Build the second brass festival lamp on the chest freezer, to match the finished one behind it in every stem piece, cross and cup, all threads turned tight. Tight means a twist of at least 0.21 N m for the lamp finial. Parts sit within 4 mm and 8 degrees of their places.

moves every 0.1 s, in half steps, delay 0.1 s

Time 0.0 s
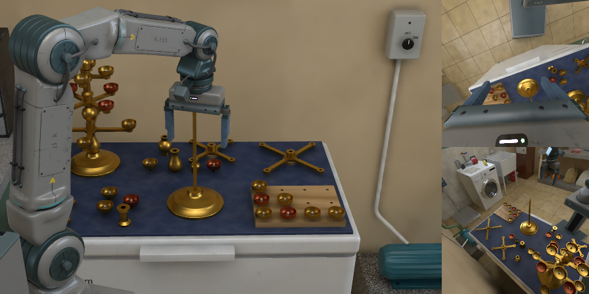C529 R489672561501600501403500525110e431595498

hold
R500494500
R500480500e500482500
R500464500e500464500
R500456500e500454500
R500458500e500456500
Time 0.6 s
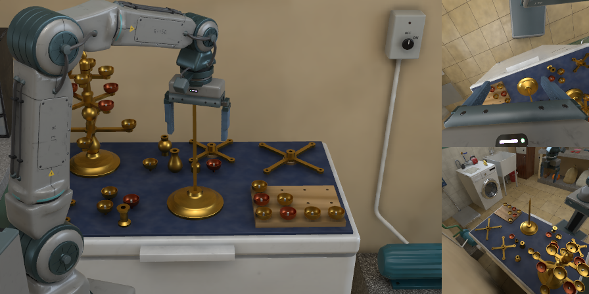C529 R489667561501600501403500525110e431592498

R500466500e501462501
Re501478501
hold
R500500500
hold
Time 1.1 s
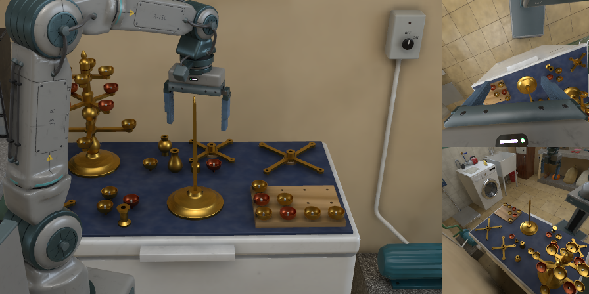C529 R489661561500600500403500525110e431584498

hold
hold
B508500509
B522500525
B538502544
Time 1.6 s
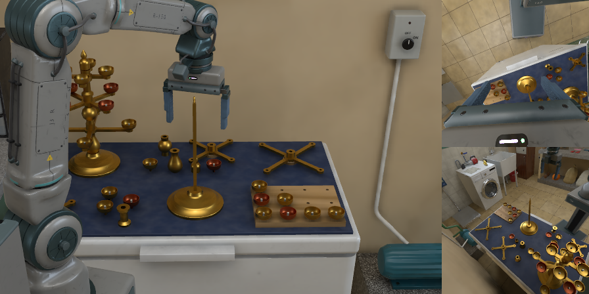C529 R488661563501600501403500523110e431585499

R499502510 B549503559
B555503565
B555503562
B549503555
B537502542
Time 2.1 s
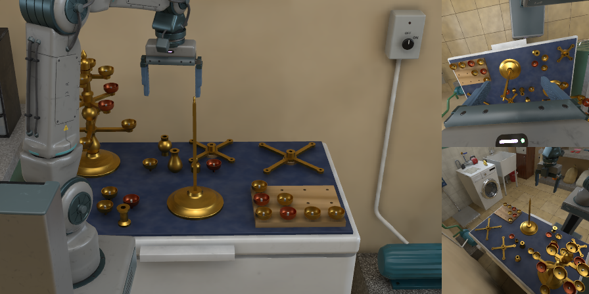C529 R471661603500600501400500502110e429584525

B521501522
R501498493
R504498493
hold
hold
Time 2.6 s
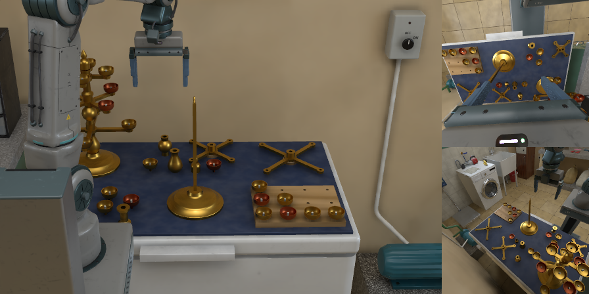C529 R465661613500600501400500496110e427584536

hold
hold
hold
hold
B500500500
R501500501500502500500
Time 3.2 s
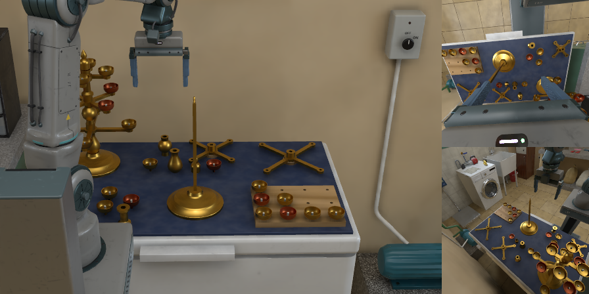C529 R465661613500600501400500496110e427584536

R501498507500508500500
R501496516501514501500
R500496523500522503500
R501496530500530503500
R503496537500538503500
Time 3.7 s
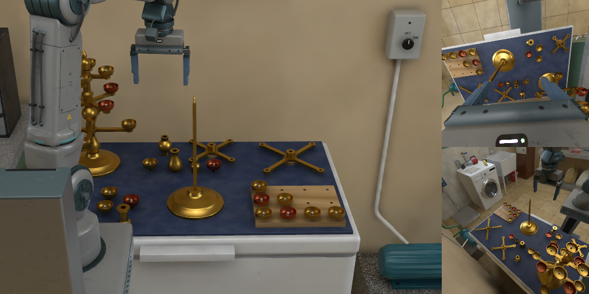C529 R465660616499600501400499506110e428585538

R504494544501544504500e522508531
R504494547501550507500e531512534
R508492551500556508500e532514538
R505492557500560511500e532516541
R504492558499564513500e537518540
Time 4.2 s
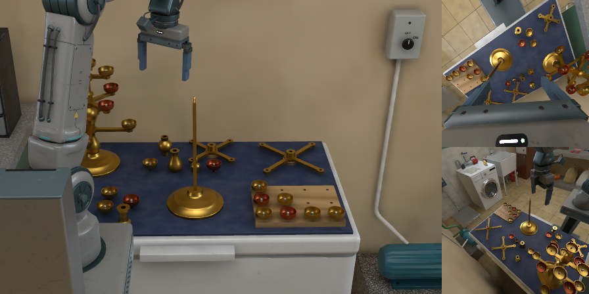C529 R467659627495600502412495547110e434588547

R508494557499568513500e541520538
R511492554499568516500e544522536
R511492554498568518500e545524534
R514490551497568520500e545526531
R517488548496568521500e548528529
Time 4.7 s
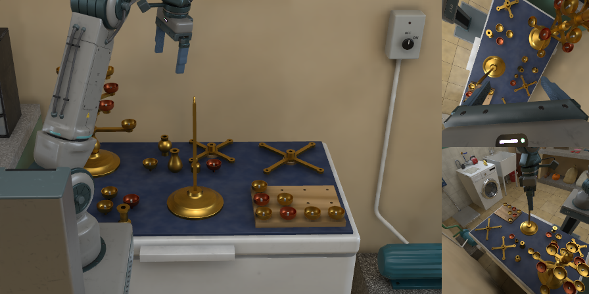C529 R469657642484598507455487588110e444593557

R520488543494566523500e547528524
R520488537494562523500e545528520
R521486533493556521500e542526517
R521486527493552521500e540524514
R521488521494546520500e535522510
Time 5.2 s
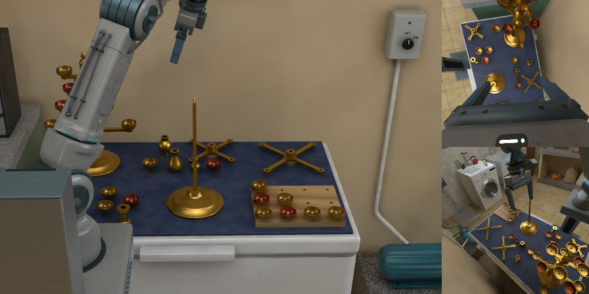C529 R474653653471595515514489598110e456601564

R520490517494538517500e531520506
R515490513494530514500e525516506
R513492510496522513500e518512504
R510494504497516508500e511508500
hold
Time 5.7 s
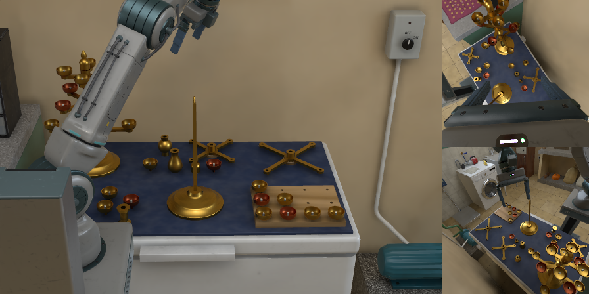C529 R478651657462590520546499589110e464605566

hold
R499500501
hold
hold
R500518500503500503460
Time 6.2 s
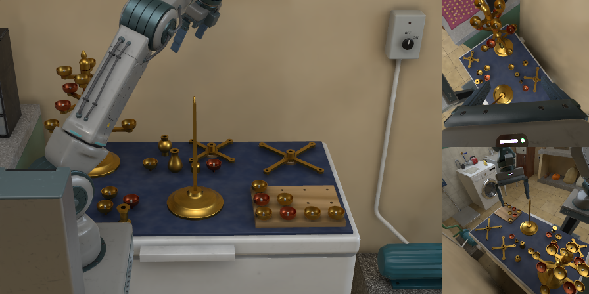C529 R479650657462590521549500587110e464606566

R499540501503500506460
R497568500504500510460
R497588500507500513466
R497600500510502516500
R497602500510502516500
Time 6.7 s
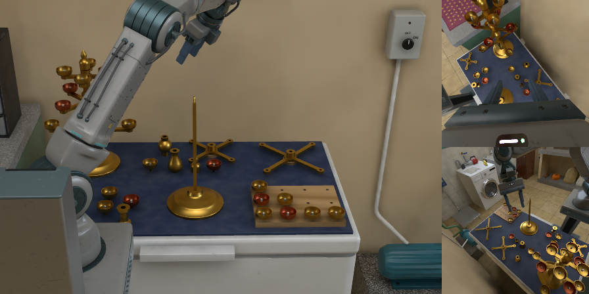C529 R478663657456586524548500588046e467607564

R496604501508500514500e545532497
R496604501508500514500
R496604501510500516500
R496604501510500516500
R496604501510500516500
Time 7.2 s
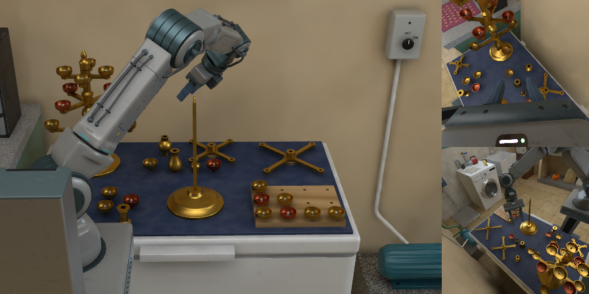C529 R477691658445577531549500587046e479615564

R499604501508500514500
R497604500507500516500
R497600500507500516500e552580507
R499584501507502513500e545572503
R500562500507502510500
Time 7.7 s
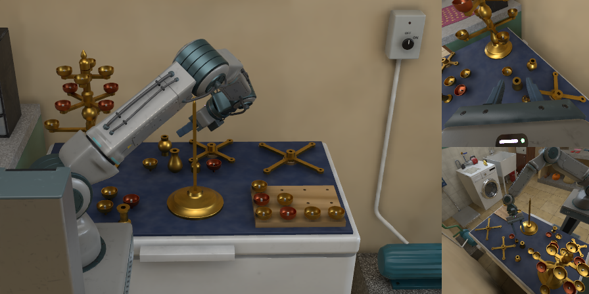C529 R477718658434566536548501588046e492633567

R497538500
R497520500501500501500
hold
R500502500
hold
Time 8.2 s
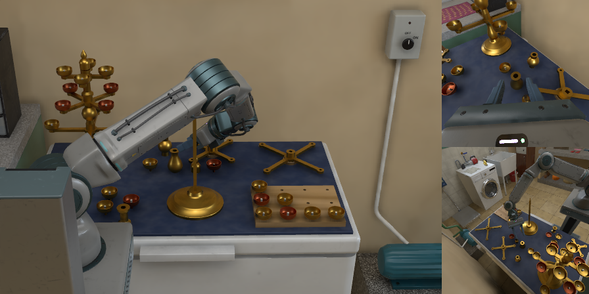C529 R476728658431562538549500587046e497642567

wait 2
R491510506
R480522511
R469532517
R466534520
R470528515
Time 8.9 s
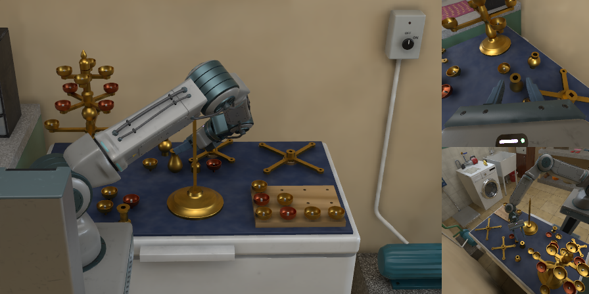C529 R473732661431562538549500587046e496644569

R479520513
R489510506
hold
hold
hold
hold
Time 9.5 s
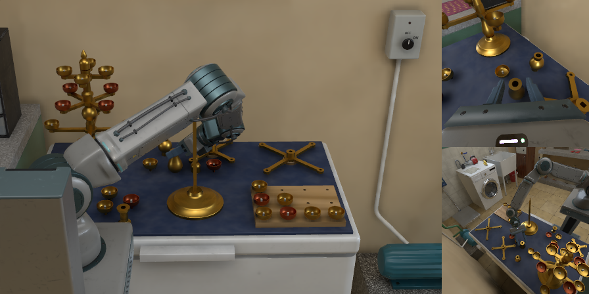C529 R468737663431562538549500587046e495647573

R500500500500500500460
R500500500500500500460
R500500500500500500468
hold
R500488500
R501468499
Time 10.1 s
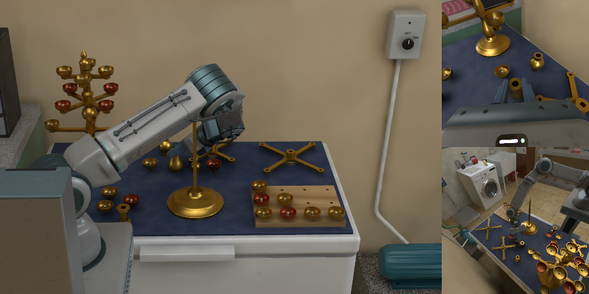C529 R468737663431562538549500587027e495647573

R509438494
R521412482501498501500
R535398470501496501500e496446459
R544398462501494501500
R553404456500494500500
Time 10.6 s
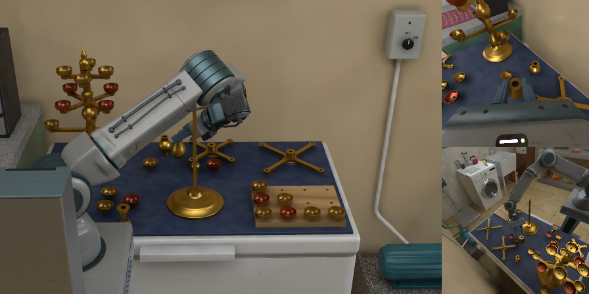C529 R472720660431562538548500588027e494636567

R555410451500494500500
R558414448501494501500
R560414444501494501500
R557414441501494501500
R553414439500494500500
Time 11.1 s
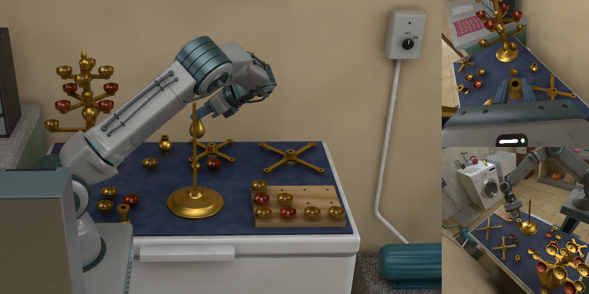C529 R487697647429562534543500590027e492625556

R547414437e495470455
R540412435
R531410432
R522408431501502501500
R516408428501506501500
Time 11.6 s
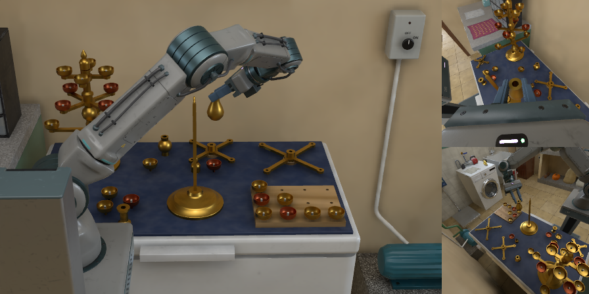C529 R498675630429562532541500591027e489616544

R514410427500508500500
R517418432500508500500
R517430444501508501500e475474460
R516450459501506501500e485484470
R510470473e493492484
